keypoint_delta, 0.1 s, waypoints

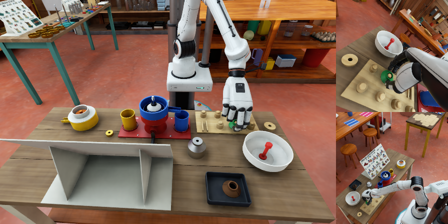R 286 542 565, 0 100 0, -7 0 -100, 39, tips 21 36 177, 34 97 178, 9 97 178, -14 57 93, -30 56 84. Camera 1328, -1 65 76, 100 2 0

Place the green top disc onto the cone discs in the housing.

R500499502501499499501499499t500500500i500500500m500500500r500500499l500500500
